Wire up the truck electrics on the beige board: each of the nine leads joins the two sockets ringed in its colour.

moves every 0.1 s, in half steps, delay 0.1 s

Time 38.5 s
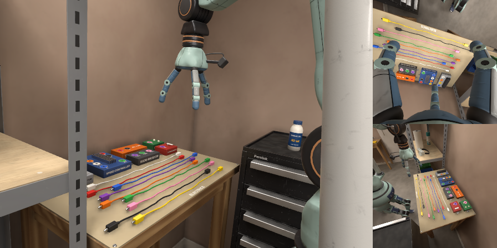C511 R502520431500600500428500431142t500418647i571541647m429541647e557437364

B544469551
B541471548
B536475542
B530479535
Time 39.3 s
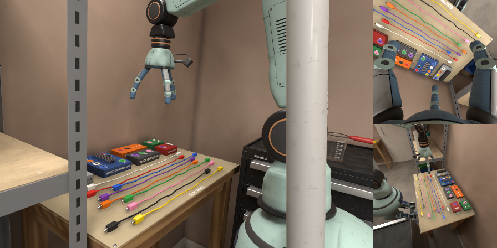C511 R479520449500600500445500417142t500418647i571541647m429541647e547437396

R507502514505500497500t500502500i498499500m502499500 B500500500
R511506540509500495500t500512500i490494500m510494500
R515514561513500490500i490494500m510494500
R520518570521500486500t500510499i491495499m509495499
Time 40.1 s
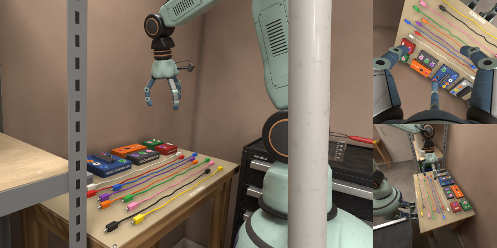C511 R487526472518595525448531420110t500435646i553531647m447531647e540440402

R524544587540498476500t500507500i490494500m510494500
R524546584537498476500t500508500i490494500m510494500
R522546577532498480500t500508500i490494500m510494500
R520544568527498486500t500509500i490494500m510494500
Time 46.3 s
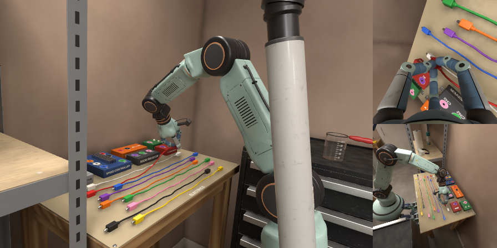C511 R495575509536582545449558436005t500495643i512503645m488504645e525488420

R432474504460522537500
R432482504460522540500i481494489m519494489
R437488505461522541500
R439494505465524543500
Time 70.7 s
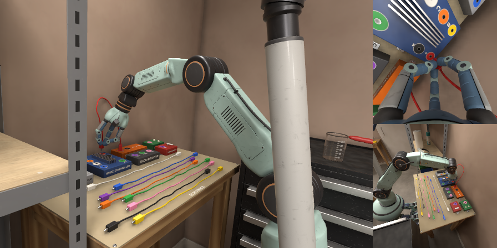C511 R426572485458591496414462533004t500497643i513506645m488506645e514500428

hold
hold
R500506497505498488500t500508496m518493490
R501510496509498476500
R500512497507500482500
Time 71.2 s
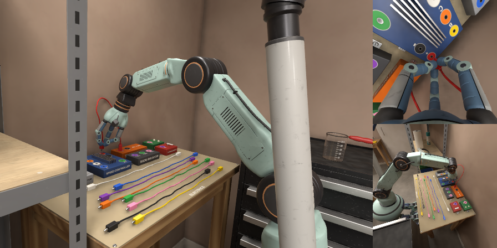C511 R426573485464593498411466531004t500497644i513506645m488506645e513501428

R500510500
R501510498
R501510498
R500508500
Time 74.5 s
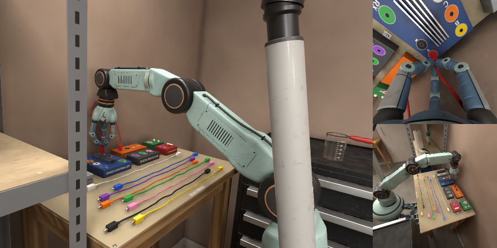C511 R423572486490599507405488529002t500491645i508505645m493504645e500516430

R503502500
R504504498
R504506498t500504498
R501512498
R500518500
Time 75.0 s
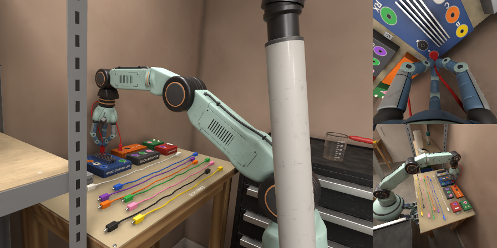C511 R424572486490599507405488529002t500491646i508505645m493504645e500515430

R499524502
R497528503
R497532503
R497534503i495497498m505497498
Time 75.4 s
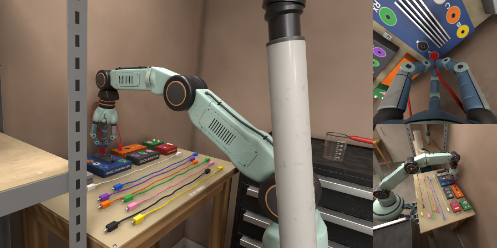C511 R424573486489599508405488528002t500491645i508505645m493504645e501514430

R499520502
R500512500
R500504500
R500496500i496497498m505497498
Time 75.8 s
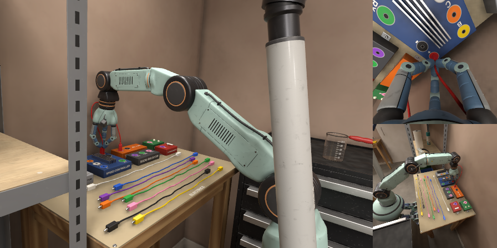C511 R424574486489599507405488529002t500491645i508505645m493504645e500514430

R500494500t500500499i499499499m502499499
R500494500t500494500i504502500m496503500
Rt500491501i508504501m491505501
Rt500491502i509505502m491505502
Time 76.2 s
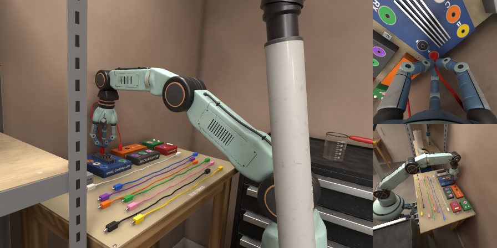C511 R424573486490599507405488529004t500490645i509505645m492505645e500515430

Ri506503501m493504501
hold
Ri501500500m499501500
hold
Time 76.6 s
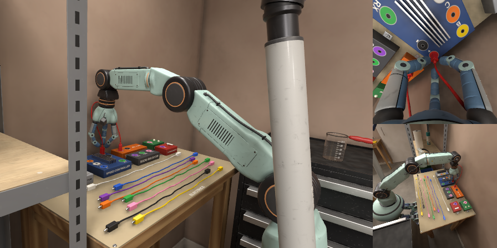C511 R424573486490599507405488529022t500481647i516509646m483510646e500515430

hold
R500496500
R501488498
R510474490
R523462478498502499500
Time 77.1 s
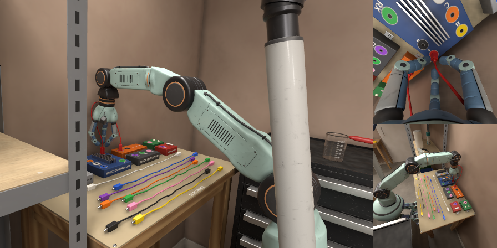C511 R424571485490599507405488529023t500481647i517509646m483510647e500515430

R535458454498514493500
R543462432496526489500
R546472416491536485500
R548484410488544480500
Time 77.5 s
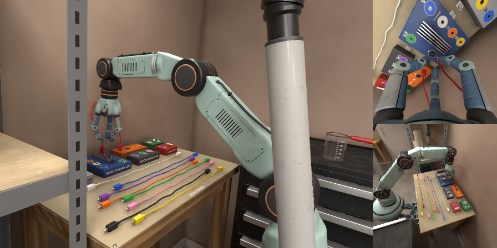C511 R432563474496600506409494541023t500481647i517509646m483510647e506503423

R545494407484550479500
R543500406481554479500
R542504410478554479500
R541506412477556481500
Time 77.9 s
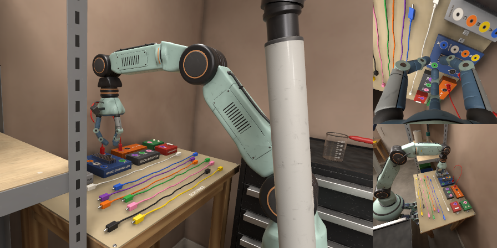C511 R442561454510599493431512572023t500481647i517509646m483510647e511495415

R540510414474558484500
R538512415473556488500
R538514415471556492500
R537514417471556494500
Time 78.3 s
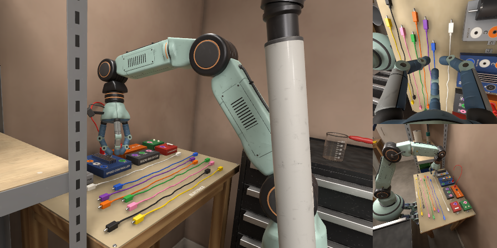C511 R451563434513595470468532589023t500481647i517509646m483510647e517489412

R538514415470558496500
R538516412470558499500
R538520412473554501500
R539522411473554504500
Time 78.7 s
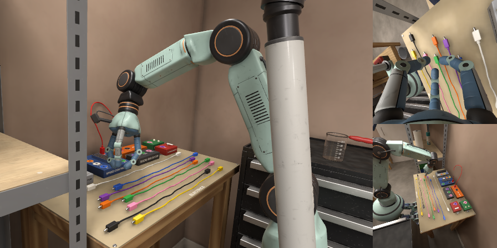C511 R460567412494584447511553584023t500481647i517509646m483510647e532479404

R539526408474552507500
R538530410477548509500
R530534419482538509500
R522536435486530507500
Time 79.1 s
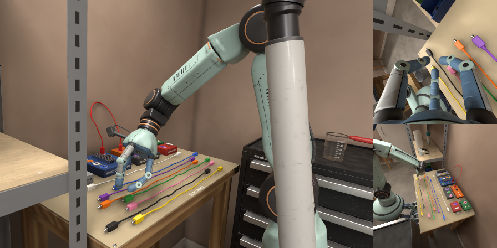C511 R467572394472575440532566568023t500481647i517509646m483510647e543474398

R513534456492518504500
R504530473496508502500
R500518487
hold
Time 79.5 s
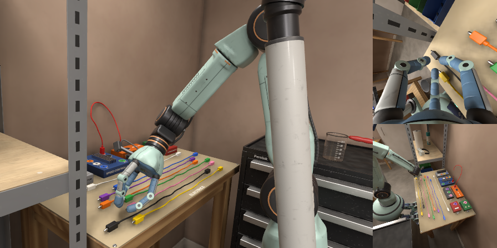C511 R469579385463571440538571560023t500481647i517509646m483510647e547473395

hold
hold
R499500502500502500500
hold
hold
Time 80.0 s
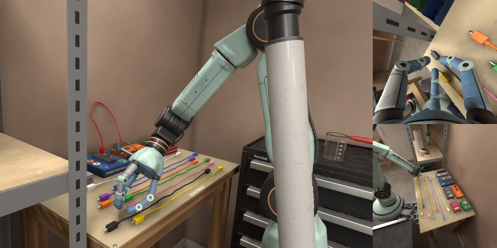C511 R469579385462571440538571560023t500481647i517509646m483510647e547473396

R493504489
R488510480
R487516474500502500500
R488520477500504500500
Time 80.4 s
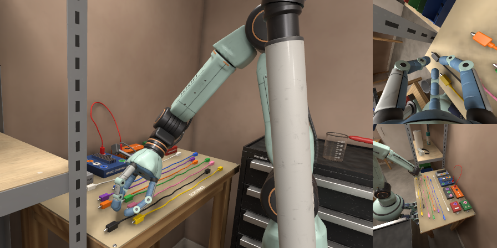C511 R467581383462571440538571560023t500481647i517509646m483510647e546473396

R491522482
R493522489
R495516493
R498512496t500505499i496498500m504497500
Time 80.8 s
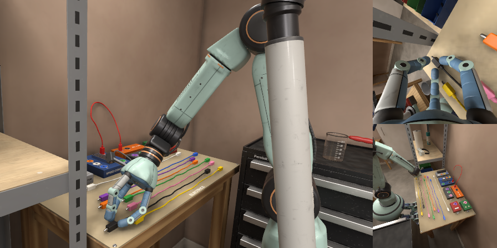C511 R465585379461571441539571559023t500481647i517509646m483510647e542474397

R501508498
R500504500i496498500m504498500
Rt500503499i496499498m504499498
R500502500t500506497i491496495m509496495
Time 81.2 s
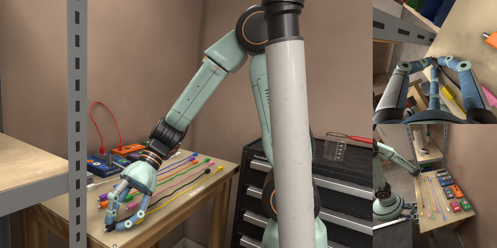C511 R465587379461571441539571559014t500486646i514507646m486506647e541475398

R500502500t500510494i486493491m515493491
Rt500511494i483492490m517492490
Rm517493490
Rt500506497
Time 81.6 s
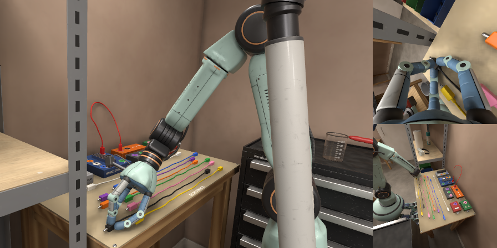C511 R465587379461571441539571559007t500492643i512504645m488504645e540475398

Rm517494490
hold
Ri483494490
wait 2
R500496500t500505498m518495490
R499490502
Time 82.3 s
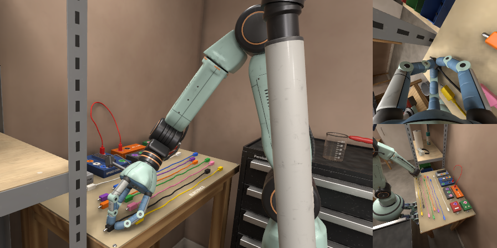C511 R465587379461571441539571559007t500492643i512504644m488504645e540475398

R498474509501500498500i482495491
R496458517504498498500i482495490
R489452535509490495500
R483454556518480491500
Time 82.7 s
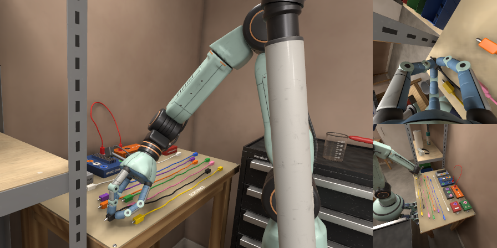C511 R464580382463572442539569561007t500492643i512505645m488504645e544473396

R479462573524474486500
R477470582531470484500
R476476583535468485500
R475482581537466489500
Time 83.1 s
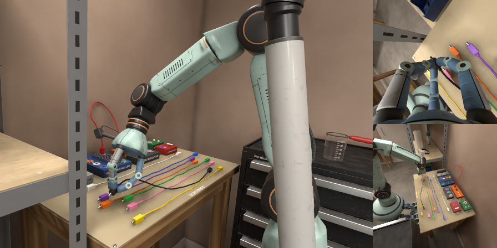C511 R460572401484588455529548583007t500492643i512505645m488504645e539475398

R477488579539464490500i481495490m519495490
R478490578540462492500
R478492575541464495500
R480494572540464499500t500504498m519496489
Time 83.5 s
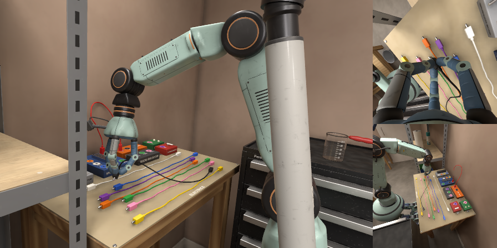C511 R456570417498597476509524597007t500492643i512505645m488505645e533477401

R480496572540462502500i481495489
R481498570540462504500
R482496573543462507500i481496489
R482496573541462510500
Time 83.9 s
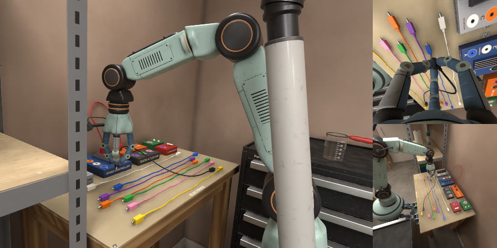C511 R452569434499600506482494598007t500492643i512505645m488505645e530479401

R482498573538464513500
R479500576537464515500m520496489
R478502578536464516500
R477504582534464518500t500503498
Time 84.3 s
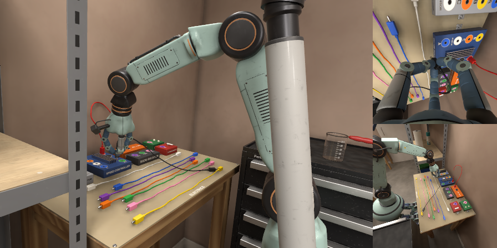C511 R447568451484594532459465584007t500493643i512505645m488505645e532478401

R474506585533466519500i480496489
R468510583529468521500
R460516571520476516500t500503499
R459522557514484511500
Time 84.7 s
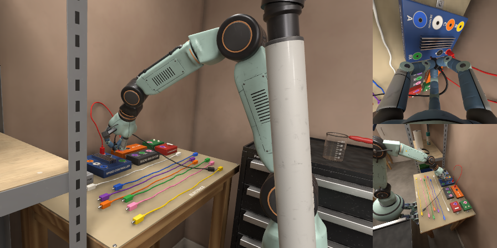C511 R440569470463581545448442563007t500492643i512505645m488505645e532479403

R463520542
R473512527
R485506516t500508496i483492490m517492490
R494504508
